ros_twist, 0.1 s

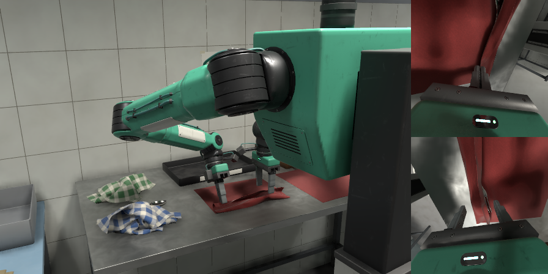R 400 -90 58, -1 0 -100, 100 -10 -1, 66. L 445 59 22, -49 5 -87, -87 9 49, 2. Base. Camera -508 642 567, 85 -46 -27, -48 -87 -3

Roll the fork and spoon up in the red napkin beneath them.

right_twist: {linear: {x: 0.000, y: 0.000, z: 0.000}, angular: {x: 0.00, y: 0.00, z: 0.00}}
right_gripper: {position: 0.066}
left_twist: {linear: {x: -0.004, y: -0.004, z: -0.005}, angular: {x: 0.00, y: 0.00, z: 0.00}}
left_gripper: {position: 0.016}
cmd_vel: {linear: {x: 0.000, y: 0.000}, angular: {z: 0.00}}
